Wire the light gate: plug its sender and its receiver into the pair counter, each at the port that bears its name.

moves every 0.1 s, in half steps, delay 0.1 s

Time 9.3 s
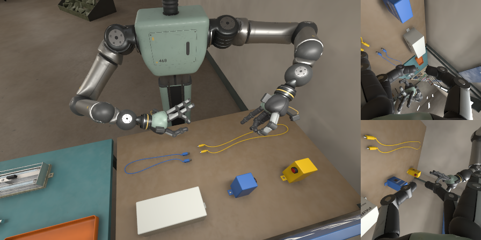C552 R500636351592537515529413541017t500482645i523601631m500516647r477601631e378635383 L562623330445562444502434425018t500519629i523397629m500483630r477397629e632587439

R518526510474482509500 L516522503521476519500
R514528508476482510500 L516522503521476519500
R512528510476482510500 L516520503521476519500
R508528507476482510500 L518520503523476519500
R507530506476482510500 L518522503521476519500
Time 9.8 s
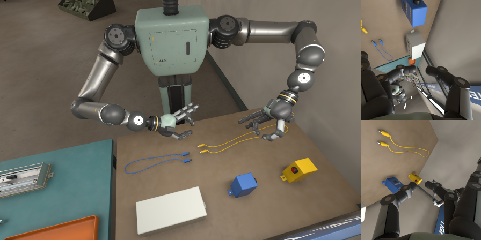C552 R505644353585549520527428564017t500482645i523601631m500516647r477601631e384633376 L567629330446563445530454417018t500519629i523397629m500483631r477397629e633587441

R503532505476482510500 L518522503521476519500
R499532502476484510500 L517522505521478519500
R496532501478482510500e506478479 L517522507522476517500
R494532500478482510500e503468476 L517520507522476517500
R490532497478482510500e502470478 L517522505521476519500
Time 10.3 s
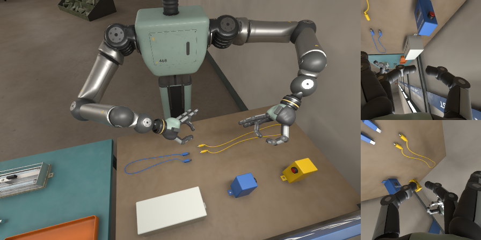C552 R505652353577560521521444580017t500482645i523601631m500516647r477601631e388630371 L572635331446565446553476418018t500519629i523397629m500483631r477397629e633587442

R488532497478482512500e504472480 L517522505520476518500
R485534494478482512500e502468480 L519522508520474516500
R483534493478482512500e503474482 L519522508522474517500
R478534491480482513500e506482485 L519522508522474517500
R476532489480482513500e505476485 L519522508520476516500
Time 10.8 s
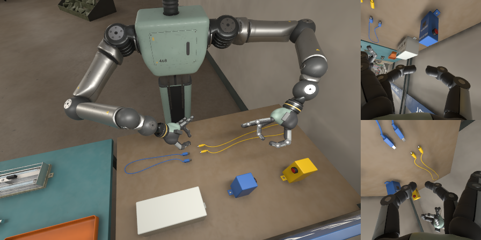C552 R502663351565573520510466594017t500482645i523601631m500516647r477601631e388622366 L578642332447567448574506433018t500519629i523397629m500483631r477397629e633586444

R473530486480482513500e501466484 L518522510520476516500
R469530485480480513500e502470486 L520522510522474517500
R466530481480480513500 L520522510522474517500
R464530481479482515500 L519522512520474516500
R462528480481482515500e503476488 L519522512520474516500
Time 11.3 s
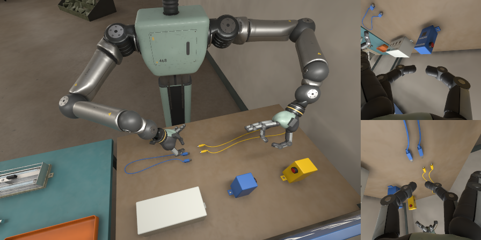C552 R494672346552584515495485599017t500482645i523601631m500516647r477601631e388615363 L584649334448569449584531456018t500519629i523397629m500483631r477397629e633586445

R462524480483482514500e500468487 L519522512520474516500
R466520481484486512500e499470489 L517522511519476514500
R469518485486488512500e502484492 L516518511517478513500
R478512489489490509500 L512510508512484510500
R483510493494492507500 L507506506507490506500
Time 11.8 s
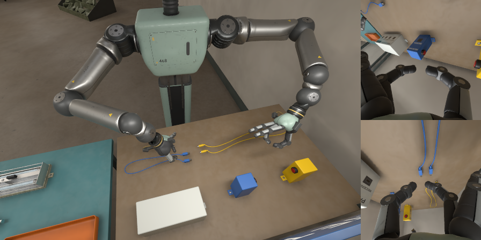C552 R485679341540591509483498598017t500482645i523601631m500516647r477601631e388609360 L590655336450571450586548482018t500519629i523397629m500483631r477397629e633585447

L501502502504496501500
R496500499498500499500 L499500502
L498498501500500500500
hold
hold
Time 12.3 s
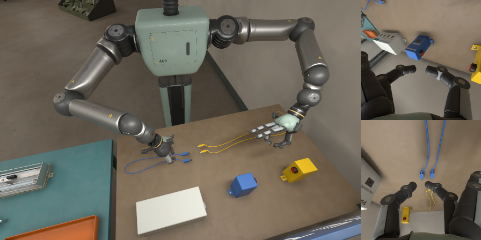C552 R484680340538592508480500598017t500482645i523601631m500516647r477601631e388609360 L590656337450571450585550486018t500519629i523397629m500483631r477397629e633586447

hold
hold
R499498504 L497496503
R497498503
R497498503 L497496503
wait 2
R505506504
R513518506
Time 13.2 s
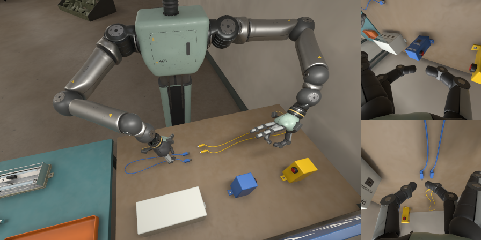C552 R484680340538592507480500598017t500482645i523601631m500516647r477601631e388609360 L590656337450571450585550486018t500519629i523397629m500483631r477397629e633585447

R526538510
R537552515
R543560517
R540556514
R530544511
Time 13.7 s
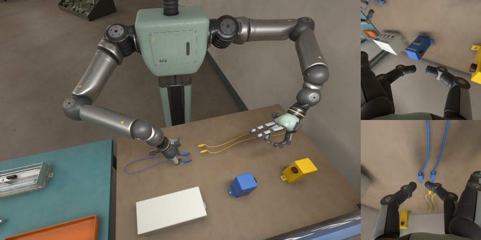C552 R492691342538592508480500598017t500482645i523601631m500516647r477601631e395615359 L590656337450571450585550486018t500519629i523397629m500483631r477397629e633585447

R517526507
R505512504
hold
hold
hold
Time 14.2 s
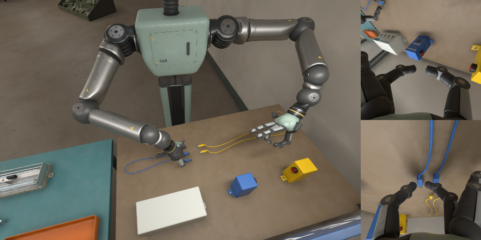C552 R497698343538592508481500598017t500482645i523601631m500516647r477601631e400620359 L590656337450571450585550486018t500519629i523397629m500483631r477397629e633585447

R504508499500496500500
R511520497500492500500
R514528496500490500500
R513530498500490500500
R508528500
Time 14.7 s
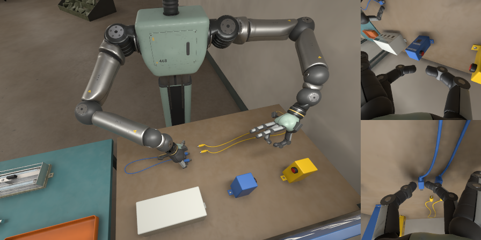C552 R498701343538592509477500597017t500482645i523601631m500516647r477601631e403621359 L590656337450571450585550486018t500519629i523397629m500483631r477397629e633585447

R501528504
R498530506t500497502
Rt500498501i500502498m500499500r500502498
Rt500503500i500500499m500492498r500500499
Rt500508497i500497502m500483494r500497502
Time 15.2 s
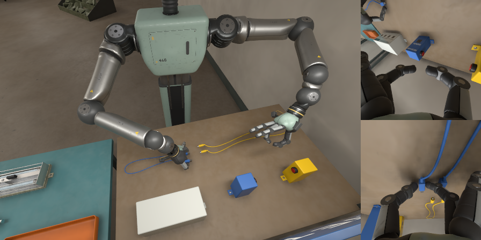C552 R500703342538592509474501596015t500485643i523601631m500517646r477601631e405621358 L590655337450571450585550486018t500519629i523397629m500483631r477397629e633586447

R498526508t500514494i500496504m500473488r500496504
R497518512t500515494i500495504m500474487r500495504
R496508513t500512496i500495503m500478490r500495503
R496492513t500511496i500495503m500479491r500495503
R497474510t500511496i500495504m500481491r500495503
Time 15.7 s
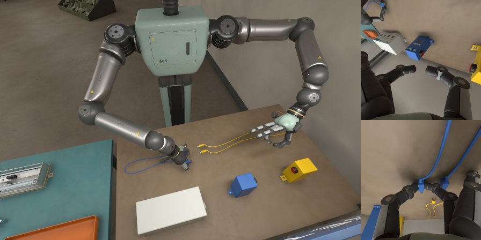C552 R500703341538592509474501596007t500487642i523593637m500512644r477593637e405622358 L590656337450571450585550486018t500519629i523397629m500483631r477397629e633586447

R499466504t500508497i500493504m500485494r500493504
R498474501t500502500i500493504m500494498r500493504
R496486501t500499501i500496502m500499500r500494503
Rt500499501m500501500r500497501
Ri500502499r500502499
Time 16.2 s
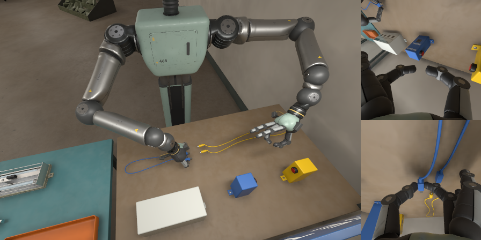C552 R500698342537592510473500596009t500486643i523584642m500513645r477584642e404619357 L590655337450571450585550486018t500519629i523397629m500483631r477397629e633585447

Rt500501500i500504498m500498500r500505497
R499500502i500505497m500498500r500506496
R499508502i500505497m500499500r500506496
R497518503i500505497r500506497
R497522503t500500501i500505496r500506497
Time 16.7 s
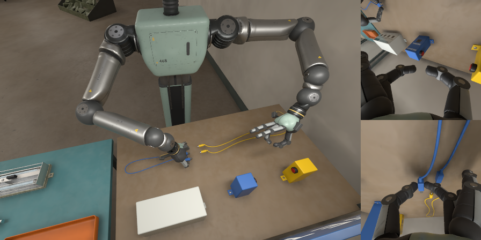C552 R500699342537592510473500596011t500485644i523589640m500514646r477588639e405620357 L590655337450571450585550486018t500519629i523397629m500483631r477397629e633585447

R498520501i500504496m500500501r500505497
R498512501i500505496r500503497
Rr500503497
Rr500503497
Rt500501500i500502499m500499499r500503498
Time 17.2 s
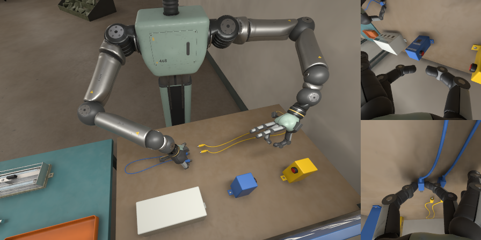C552 R500703342537592510473500596012t500485645i523597634m500515647r477595635e405621358 L590655337450571450585550486018t500519629i523397629m500483631r477397629e633585447

hold
Rt500499500i500502498m500500499r500502498
Rt500496500i500503498m500503500r500503497
Rt500494500i500504496m500505500r500504496
Rt500493501i500503497
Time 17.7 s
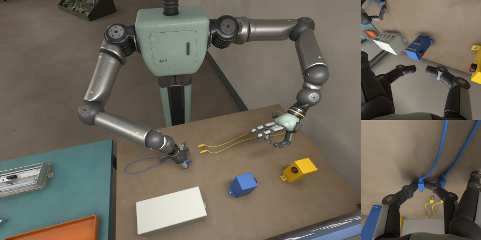C552 R500703342537592510473500596013t500485644i523600632m500515646r477599632e405621358 L590656337450571450585550486018t500519629i523397629m500483631r477397629e633585447

Rt500493501i500502498r500502499
Rt500494501i500503498
R492500500t500494501
R484498497
R480500496t500495501
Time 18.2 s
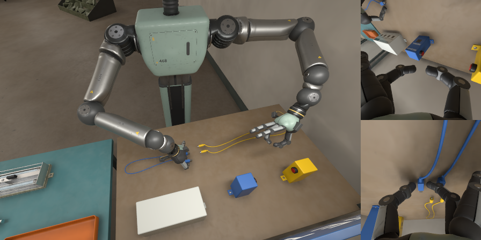C552 R500703342537592510473500596022t500480644i523601630m500519646r477603629e404621358 L590656337450571450585550486018t500519629i523397629m500483631r477397629e633585447

R480500496t500497501
R486502498
R490504499t500499501
hold
Rt500500501
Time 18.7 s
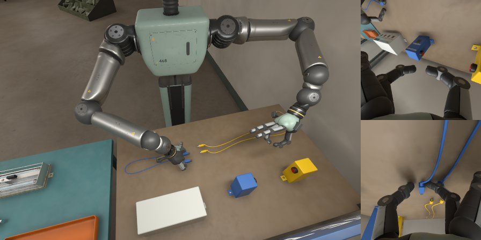C552 R497703341538592510473500596025t500477645i523602629m500520646r477602629e402621359 L590655337450571450585550486018t500519629i523397629m500483631r477397629e633585447

R495506503
Rt500500501
Rt500501500m500499500
R493504504t500505500m500496501
R492502506t500506500
R492502506m500495500
Rt500506500m500494500
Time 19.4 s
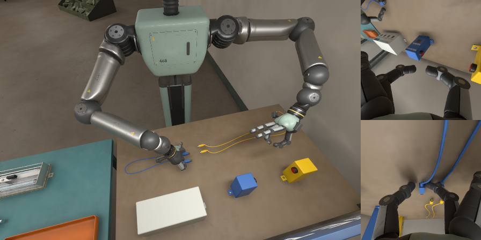C552 R496702341538592510473501596020t500479645i523602629m500517647r477602629e401621359 L590656337450571450585550486018t500519629i523397629m500483631r477397629e633585447

R496502505t500506500m500494500
Rt500506500m500494500
Rt500506499m500494499
Rt500507499m500494499
Rm500494500
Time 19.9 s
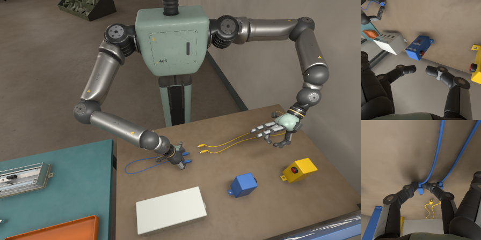C552 R496702341538592510474500596006t500486646i523602629m500509647r477602629e401621359 L590656337450571450585550486018t500519629i523397629m500483631r477397629e633585447

Rt500501500
Rm500493499
R497502503t500506498m500493497
R497494503t500510496i500495504m500489494r500497502
R497484503t500509497i500494505m500490495r500496503
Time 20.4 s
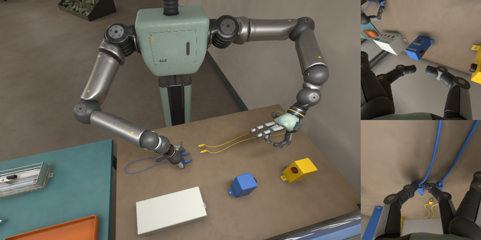C552 R496702342538592510474500596003t500486646i523602629m500507648r477602629e401621359 L590655337450571450585550486018t500519629i523397629m500483631r477397629e633585447

R498466501t500509497i500494505m500490495r500496503
R496456501t500510497i500494505m500488495r500494505
R496458501t500508497i500494505m500490496r500494505
R498468501i500493505r500494505
R496482501i500496503r500493505
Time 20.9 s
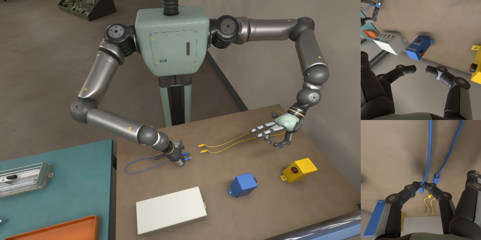C552 R495694342537592510474500596000t500489646i523594636m500507647r477595635e399617358 L590655337450571450585550486018t500519629i523397629m500483631r477397629e633585447

Rr500496503
Ri500498501r500498501
Ri500499500r500499500
R499498502
R504496501502502499500i500498501r500497502
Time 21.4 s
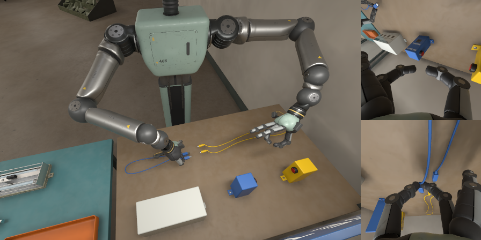C552 R495692342537592510473500596000t500489646i523589640m500507647r477589640e399616358 L590656337450571450585550486018t500519629i523397629m500483631r477397629e633585447

R508492500506506495500i500495502r500495503
R515488500511514493500
R521482500515520490500i500496502r500498501
R528476498520524487500
R532474499523524486500r500499500
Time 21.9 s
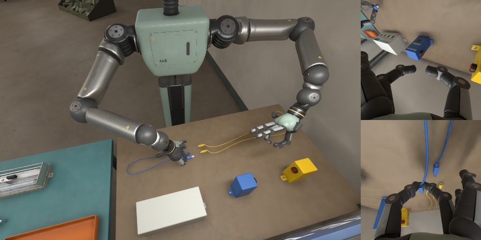C552 R498690341543589514483493598000t500489646i523584642m500507647r477585642e400617358 L590656337450571450585550486018t500519629i523397629m500483631r477397629e633585447

R534474500523524486500
R534476500521526485500
R537480501521526485500e505514506
R539484501523526486500
R537488503523526486500
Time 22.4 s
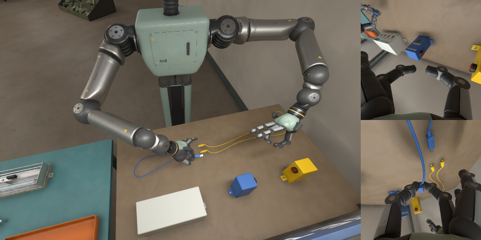C552 R508683341558579519504474596000t500489646i523583642m500507647r477583642e401621359 L590656337450571450585550486018t500519629i523397629m500483631r477397629e633585447

R533492501521526485500i500501500r500501500
R529494502521526485500i500502499r500502499
R526496504524526484500i500503499r500502499
R524500503521526485500r500502499
R524500503521526485500
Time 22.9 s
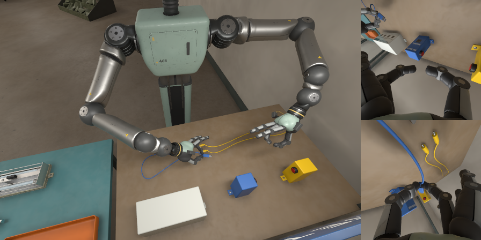C552 R518681341573566519521452585000t500489646i523585642m500507647r477585642e401629364 L590656337450571450585550486018t500519629i523397629m500483631r477397629e633585447

R526500504521526485500
R525502505523526486500i500501499r500501499
R528502504523526486500
R530504505523526486500
R530504505521526485500
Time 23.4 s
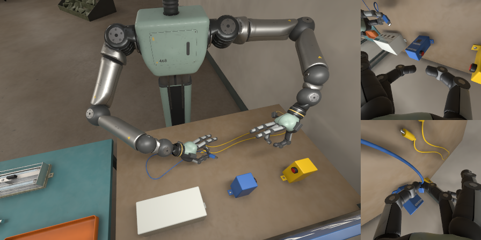C552 R526682341584552513532432566000t500489646i523587641m500507647r477587640e401639371 L590656337450571450585550486018t500519629i523397629m500483631r477397629e633585447

R530504505521526485500
R529504507521526485500
R529506507523526486500
R528504504523526486500
R526506504521528485500
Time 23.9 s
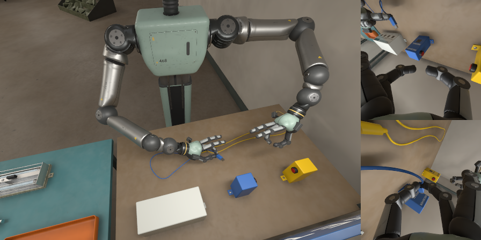C552 R535683341592539501535416542000t500489646i523588640m500507647r477587640e404649380 L590656337450571450585550486018t500519629i523397629m500483631r477397629e633585447

R526506504521528485500
R526506504521526485500
R536512498523526486500r500501500
R547520495523526486500
R548524491520524487500
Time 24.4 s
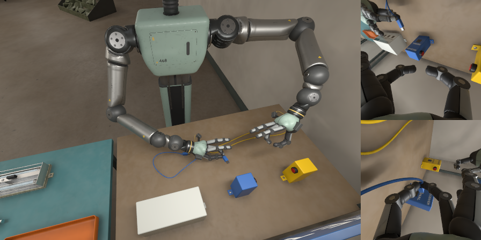C552 R542685341595529487531407517000t500489646i523588640m500507647r477587640e410659392 L590656337450571450585550486018t500519629i523397629m500483631r477397629e633585447

R541526489518522489500i500501499
R526518491511516491500i500502499r500501499
R516510496506510493500
Ri500502499r500502499
R499500502502502501500r500502499
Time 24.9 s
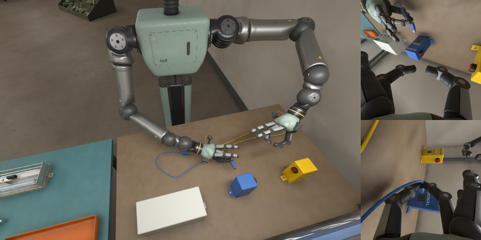C552 R553691338594522473522403496000t500489646i523589639m500507647r477589639e422664399 L590656337450571450585550486018t500519629i523397629m500483631r477397629e633585447

Ri500501499
hold
R500498500
R500500492
R500502479
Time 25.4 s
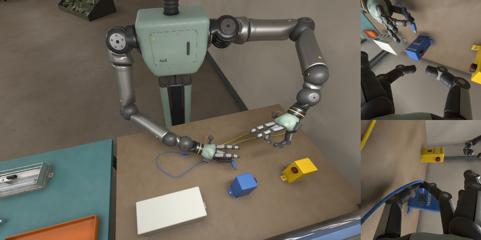C552 R553691337593523472522403495000t500489646i523591638m500507647r477591638e422665399 L590656337450571450585550486018t500519629i523397629m500483631r477397629e633585447

R500504465
R502506457501500498500
R503504461
R500502473
R498500487
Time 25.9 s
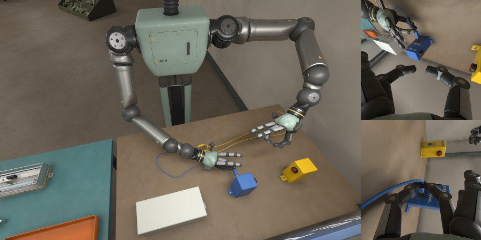C552 R554693328594522472521402495000t500489646i523591638m500507647r477591638e427662394 L590656337450571450585550486018t500519629i523397629m500483631r477397629e633585447

hold
hold
hold
R499496498501498502500
R500496494501496504500
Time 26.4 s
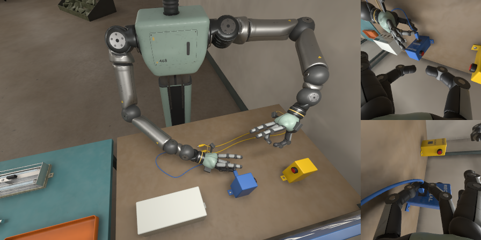C552 R554693326594522472522402495000t500489646i523591638m500507647r477591638e427662393 L590656337450571450585550486018t500519629i523397629m500483631r477397629e633585447

R502496492
R504498495
R502498494
R500498494
R499496489
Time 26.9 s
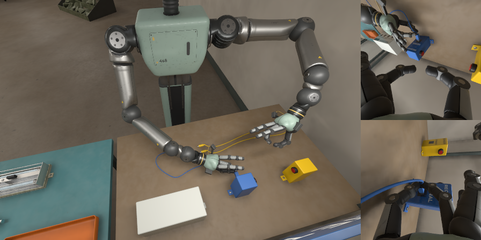C552 R555693325594524474523403495000t500489646i523591638m500507647r477591638e429660390 L590656337450571450585550486018t500519629i523397629m500483631r477397629e633585447

R498496487r500501499
R498498487496502505500i500501500
R498498487493502508500i500501499
hold
hold
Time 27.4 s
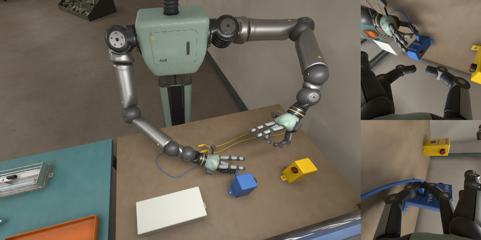C552 R555693324593527474527404497000t500489645i523591638m500507647r477591638e429659389 L590655337450571450585550486018t500519629i523397629m500483631r477397629e633585447

R497498489498502499500
hold
hold
R497494489498502512500
R497492491498502522500
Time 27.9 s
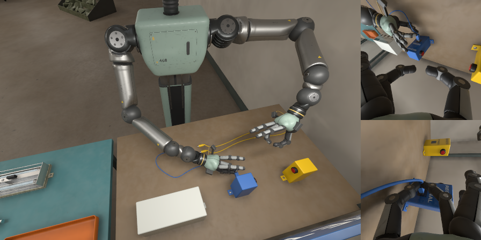C552 R555693324593528474528404497000t500489646i523592637m500507647r477592638e429659388 L590655337450571450585550486018t500519629i523397629m500483631r477397629e633586447

hold
R498496491501502498500
R498500493505502483500
R496502493506502473500
R495500494504502480500
